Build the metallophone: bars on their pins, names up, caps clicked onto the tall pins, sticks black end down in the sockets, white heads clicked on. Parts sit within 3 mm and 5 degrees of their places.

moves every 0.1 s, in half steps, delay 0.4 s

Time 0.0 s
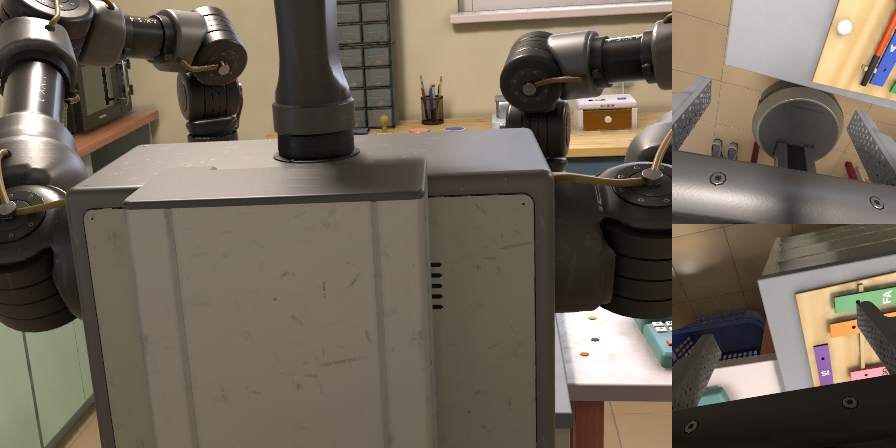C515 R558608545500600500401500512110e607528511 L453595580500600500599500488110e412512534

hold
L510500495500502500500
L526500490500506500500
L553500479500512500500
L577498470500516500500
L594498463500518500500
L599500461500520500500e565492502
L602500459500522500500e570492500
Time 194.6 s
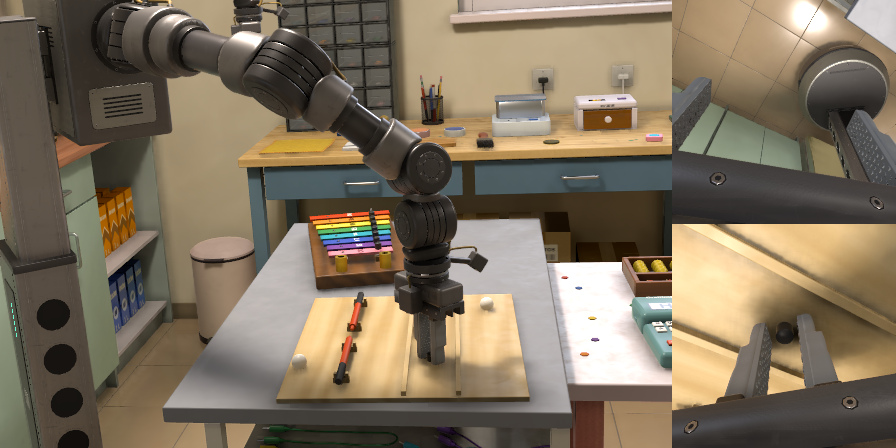C515 R526648589500600500555500416022e480536591 L448565836500600500512500401110e390479854

hold
hold
R499480502
R497460510
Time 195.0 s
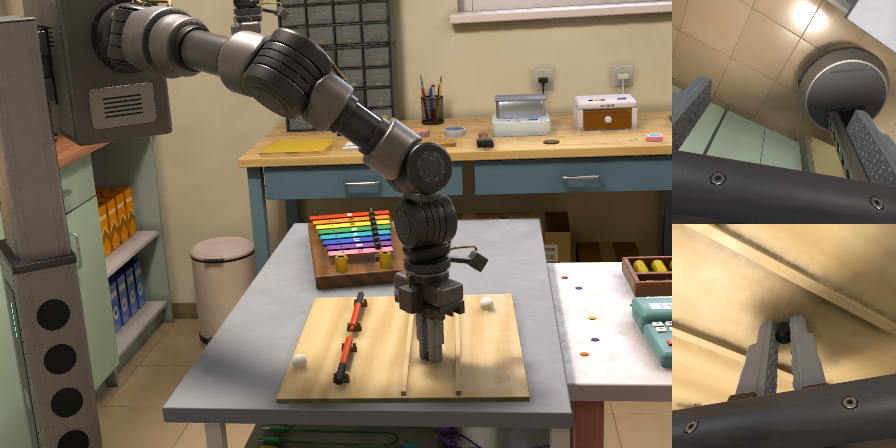C515 R526648589500600500555500416011e480536591 L448565836500600500512500401110e390479854

R496446539
R494448572
R493460599
R491472613
R491482617
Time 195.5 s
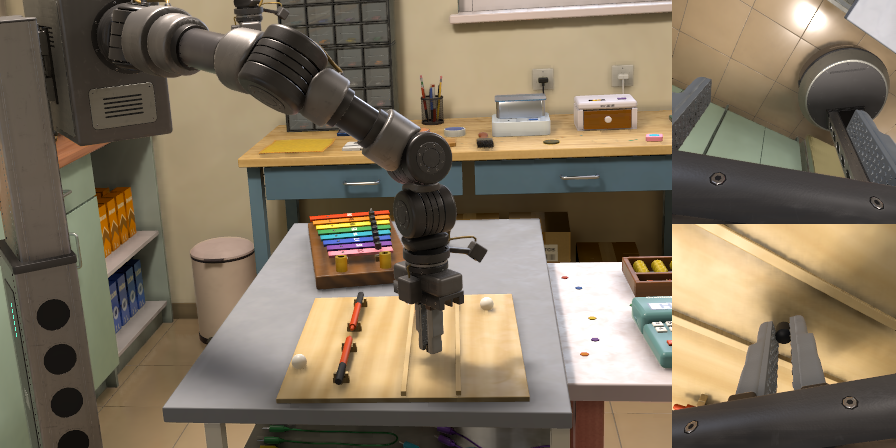C515 R526642592500600500555500416011e477533589 L448565836500600500512500401110e390479854

R491488619
R489490618e540496538
R489490618
R490490621
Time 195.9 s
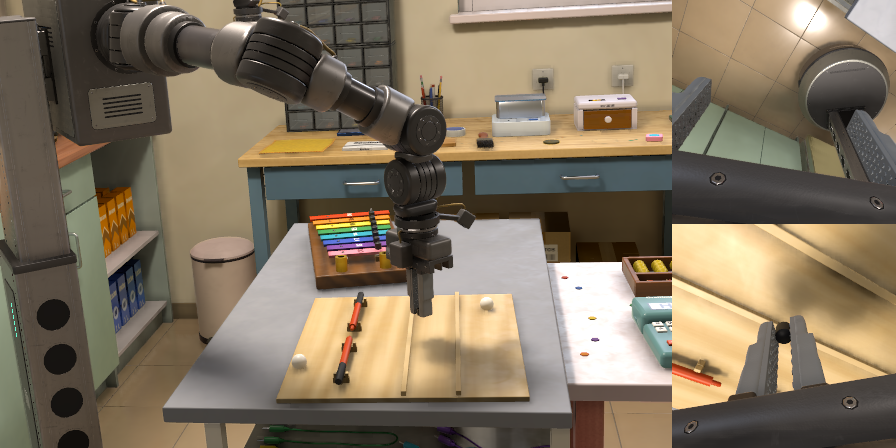C515 R524636610500600500555500416011e478531589 L448565836500600500512500401110e390479854

R488492620
R489492618
R491492619e550502571
R491490619e552498580
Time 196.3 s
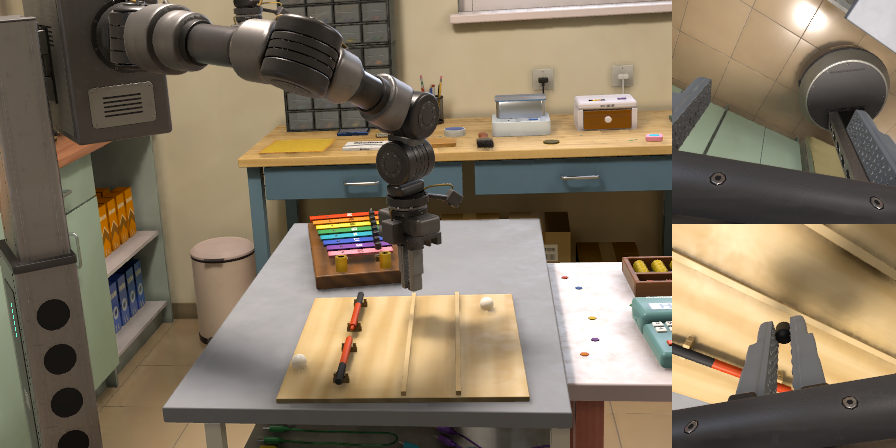C515 R523633633500600500555500416011e485531596 L448564836500600500512500401110e391479854

R490490621
R490490621
R490490621
R490490621
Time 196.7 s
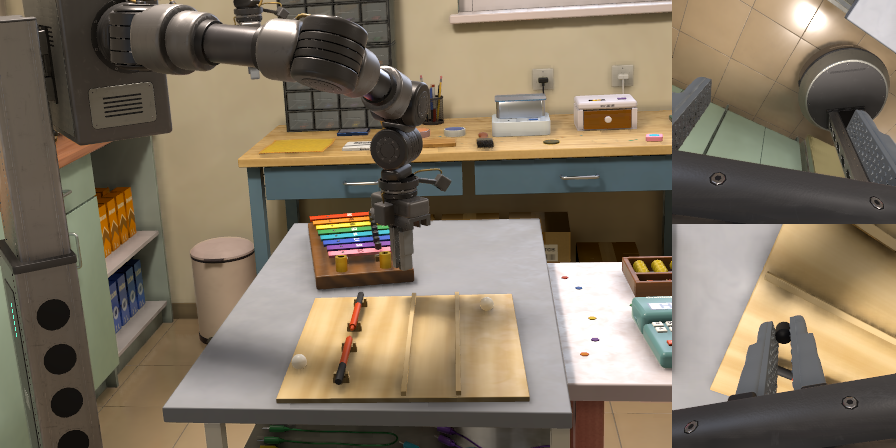C515 R521632657500600500555500416011e495532608 L448565836500600500512500401110e391479854

R489490618
R488492620
R490490621e520500612
R491490619e514496612
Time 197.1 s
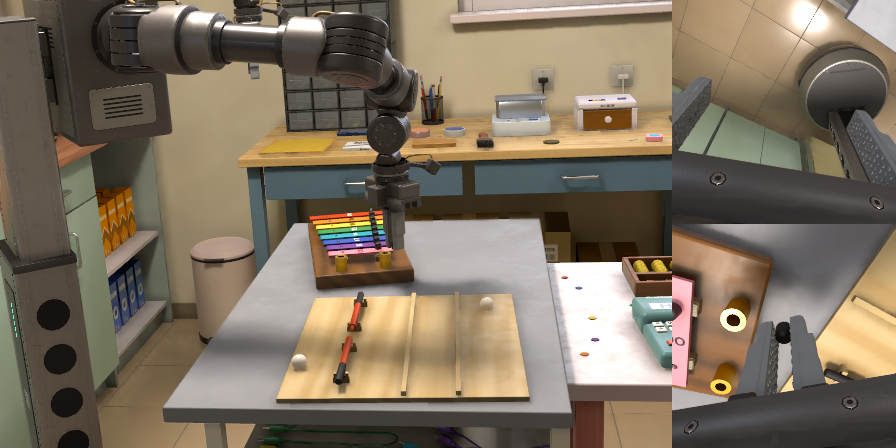C515 R519630681500600500555500416011e504533627 L448565836500600500512500401110e390479853

R491490619e506496609
R489492618
R489490618
R489490618
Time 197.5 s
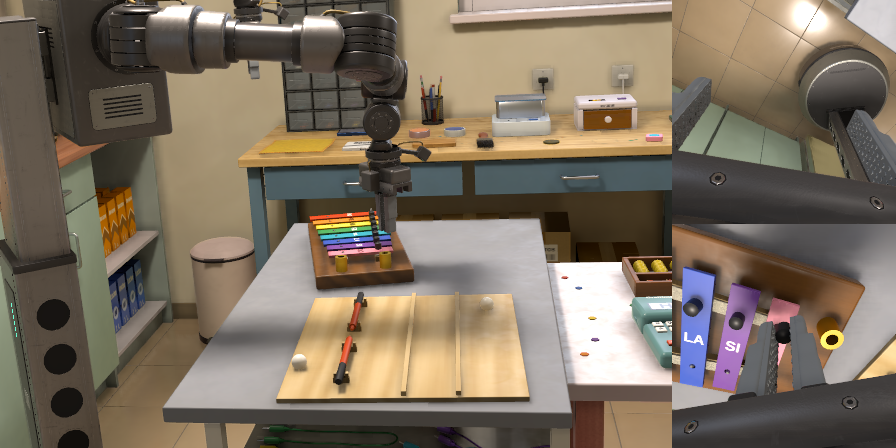C515 R517628708500600500555500416011e510533653 L448564836500600500512500401110e390479853

R490490621e478486619
R491492619e470480618
R492492615e464486619
R489498610
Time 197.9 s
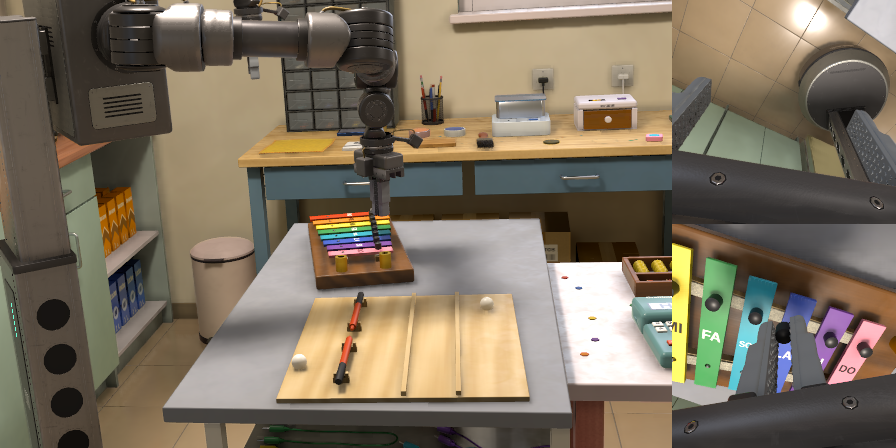C515 R515626731499600500555500416011e510534676 L448565836500600500512500401110e390479854

R491502604
R492516590
R492526575
R494538551
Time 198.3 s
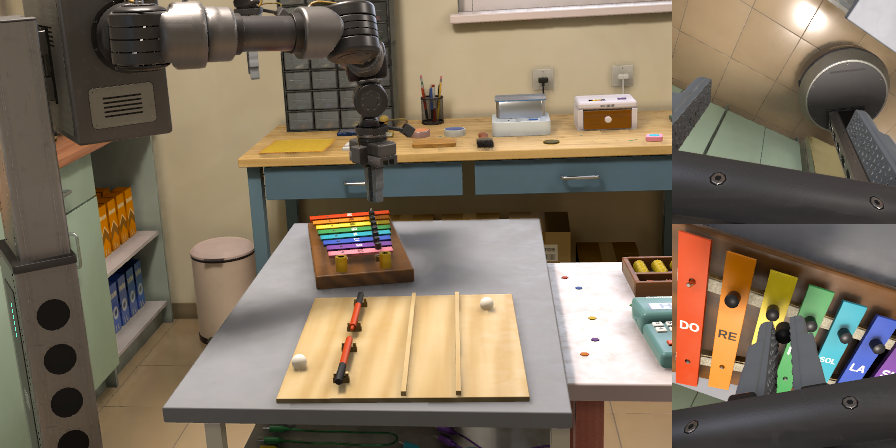C515 R513625754499600500555500416011e503531700 L448565836500600500512500401110e390479854

R498540527
R502526507
R502510501
hold
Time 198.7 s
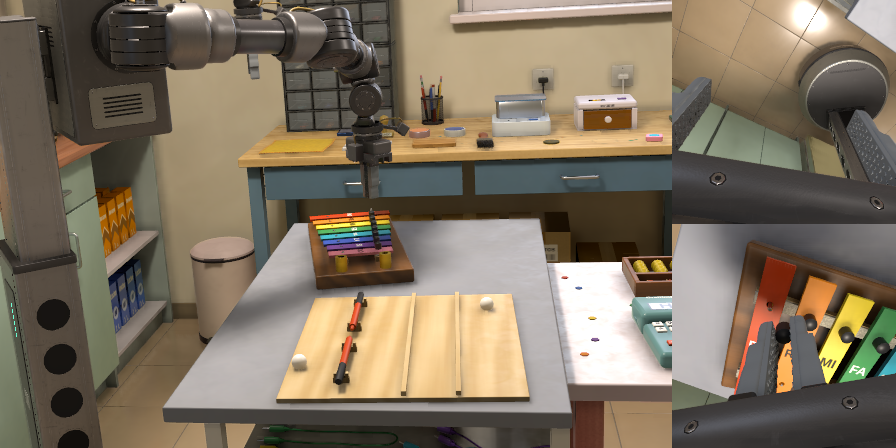C515 R512629769499600500555500416011e494535714 L448565836500600500512500401110e390479854

hold
hold
R500502500
R501506498
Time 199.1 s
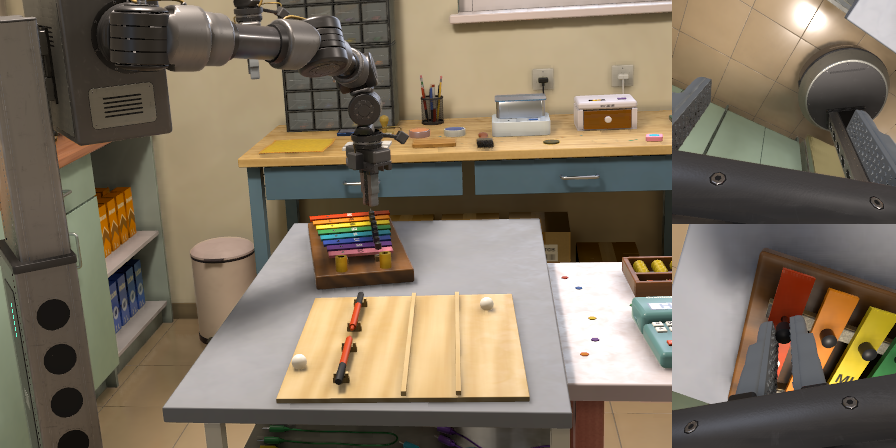C515 R512633771500600500555500416011e490539719 L448565836500600500512500401110e390479854

R501514498
R499518497
R498522499
R500522500
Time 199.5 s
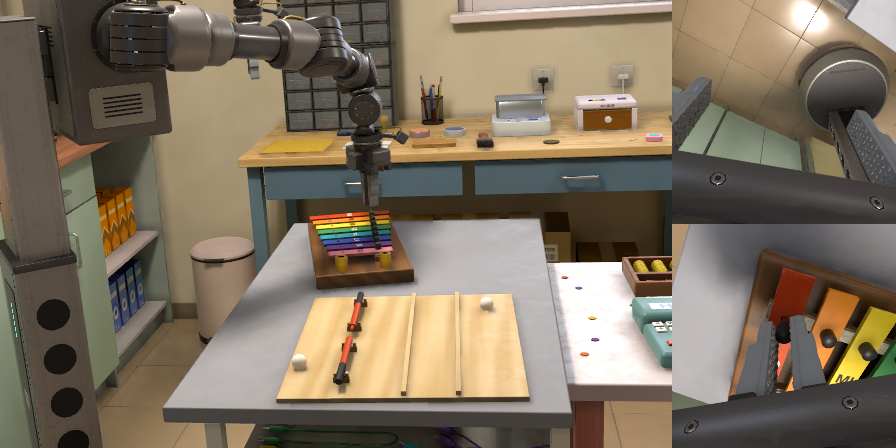C515 R512634771500600500555500416011e490539719 L448565836500600500512500401110e390479854

R500522500
R500528500
R500536500500500500500
R500544500
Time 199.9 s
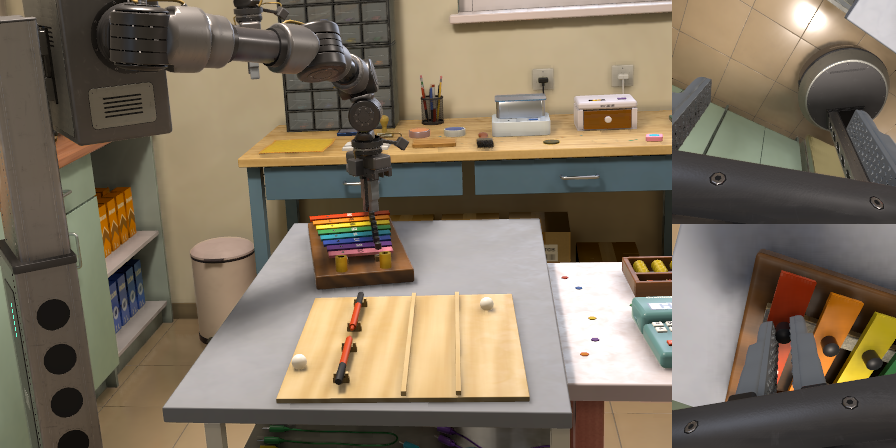C515 R512637771500600500555500416011e489542720 L448564836500600500512500401110e390479854

R500546500
hold
hold
R500534500
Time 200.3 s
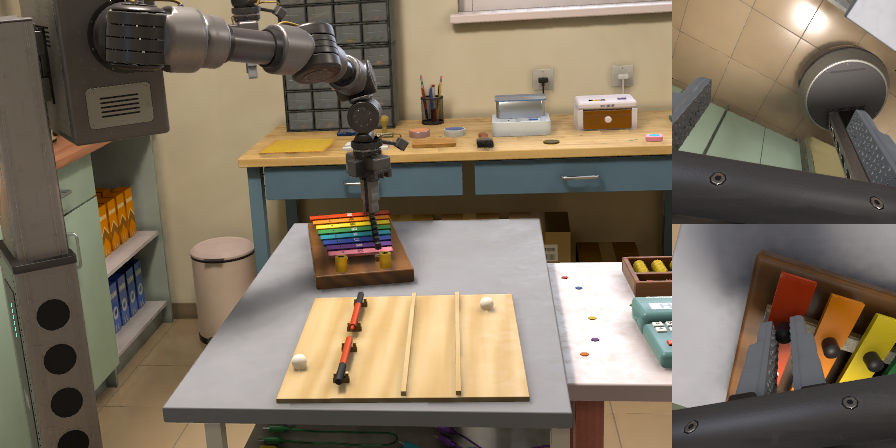C515 R512637771501600500554500416011e488543721 L446564835500600500512500401110e391479854

R500522500
R500508500
R500498500
R500496500
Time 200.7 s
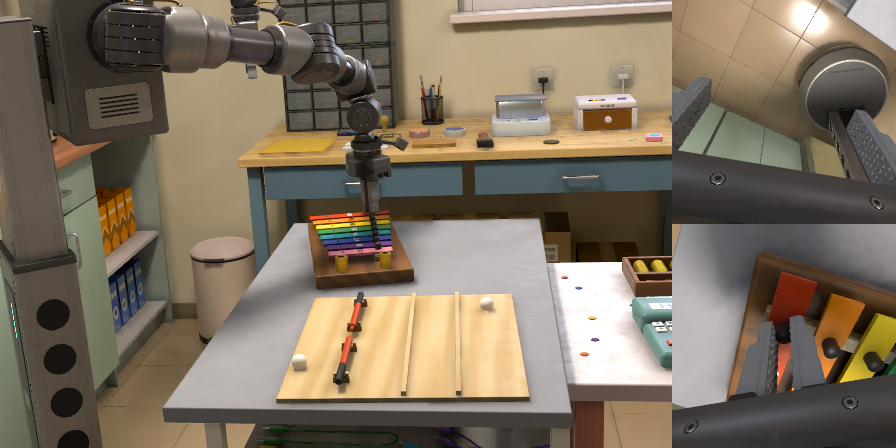C515 R512637771501600500554500416011e487543721 L446564835500600500512500401110e391479854

hold
hold
hold
hold
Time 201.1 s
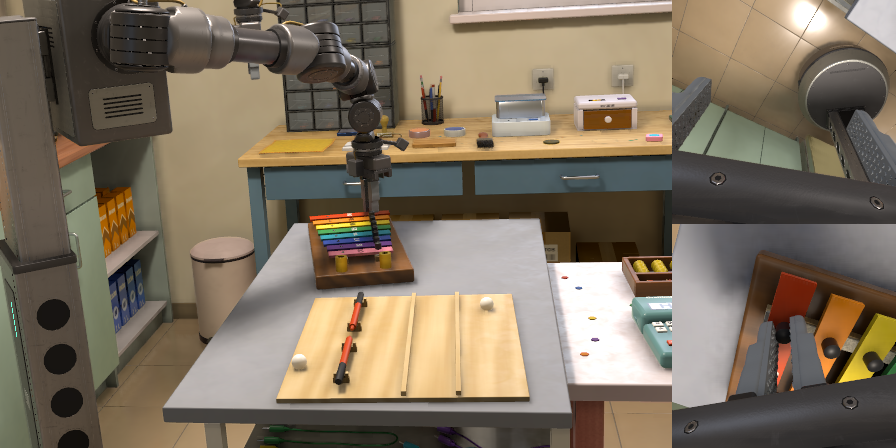C515 R512637771500600500555500416011e489542720 L448565836500600500512500401110e390479854

R500496500500500500511
hold
hold
R498496499
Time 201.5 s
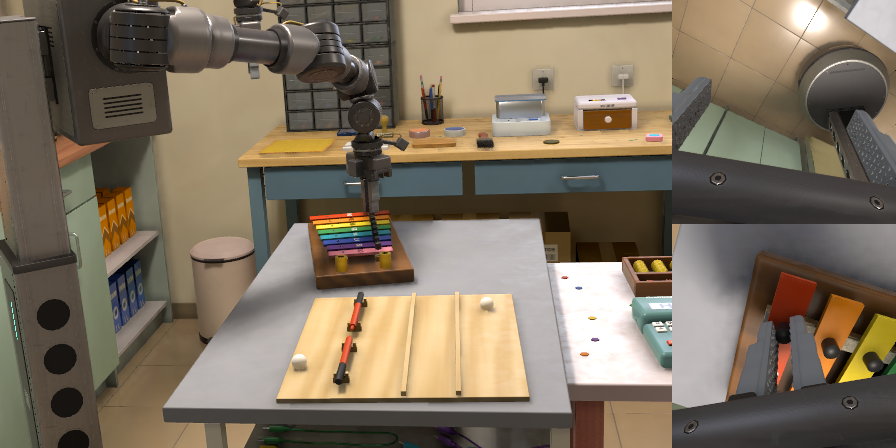C515 R512637771500600500555500416011e489542720 L448564836500600500512500401110e390479854

hold
hold
hold
hold
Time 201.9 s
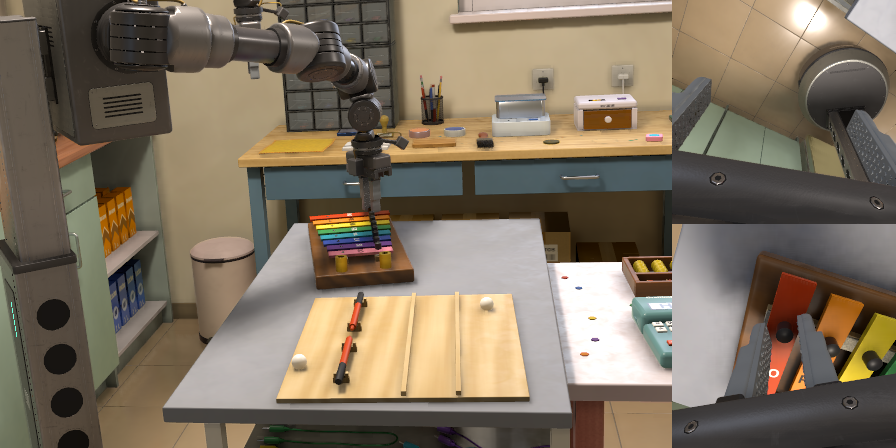C515 R512636771501600500555500416022e489541720 L448564836500600500512500401110e390479854

hold
hold
hold
R501502498
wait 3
R499480497
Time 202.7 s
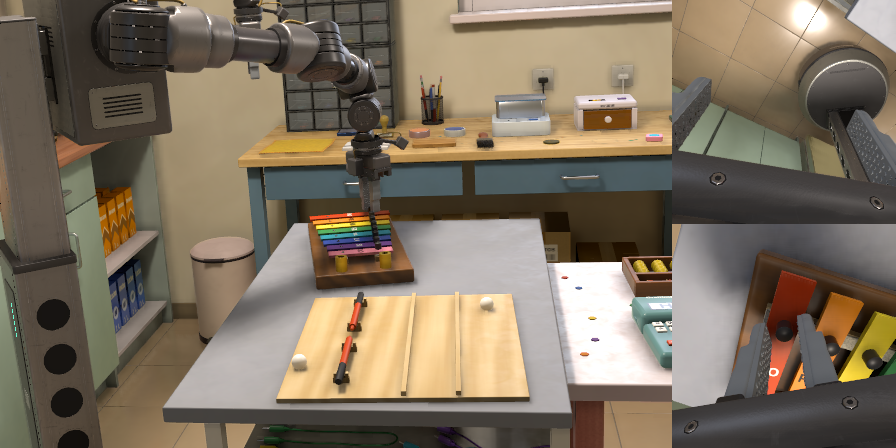C515 R512636771500600500555500416022e489541720 L448565836500600500512500401110e390479854

R499462491
R500454462504492495500
R496462427508486490500
R496472402511482487500
R494486391513480487500
